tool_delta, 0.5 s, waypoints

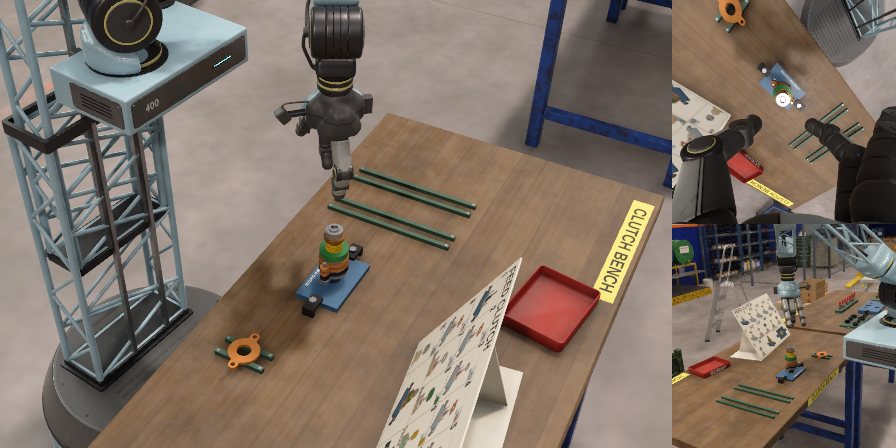R 9 984 1302, -1 100 1, -24 -1 97, 58, tips 0 -42 176, 30 123 158, 0 39 178, -30 123 158. Base. Camera 1256, 1 65 76, 100 -1 0

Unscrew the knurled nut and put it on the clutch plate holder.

R500499570500500500499t500501500i500502499m500500500r500502499 B500500500
